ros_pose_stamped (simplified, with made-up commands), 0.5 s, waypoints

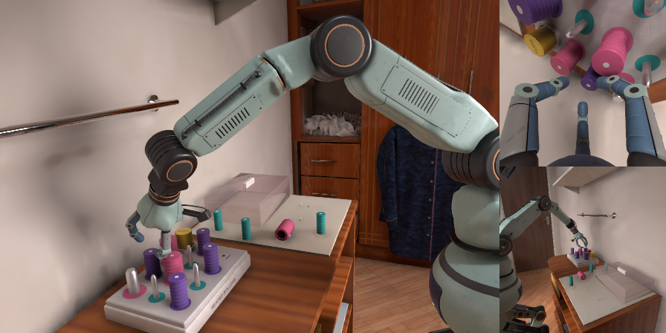R 608 254 137, 48 -23 -84, 12 97 -20, 48, tips 0 -32 146, 27 16 146, -28 16 146. Base. Camera 104 786 486, 42 -87 -27, -91 -42 -7
pose: {position: {x: 0.6082, y: 0.2541, z: 0.1372}, orientation: {x: 0.033, y: 0.959, z: -0.113, w: 0.256}}
gripper: {position: 0.0477}
thumb: {thumb_x: 0.0000, thumb_y: -0.0324, thumb_z: 0.1461}
index: {index_x: 0.0270, index_y: 0.0158, index_z: 0.1462}
middle: {middle_x: -0.0276, middle_y: 0.0161, middle_z: 0.1463}
base: {forward: 0.0000, left: 0.0000, turn_left: 0.000}

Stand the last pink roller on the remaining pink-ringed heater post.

pose: {position: {x: 0.5339, y: 0.1088, z: 0.1409}, orientation: {x: 0.204, y: 0.974, z: 0.060, w: 0.078}}
gripper: {position: 0.0608}
thumb: {thumb_x: 0.0000, thumb_y: -0.0383, thumb_z: 0.1461}
index: {index_x: 0.0334, index_y: 0.0193, index_z: 0.1461}
middle: {middle_x: -0.0334, middle_y: 0.0190, middle_z: 0.1463}
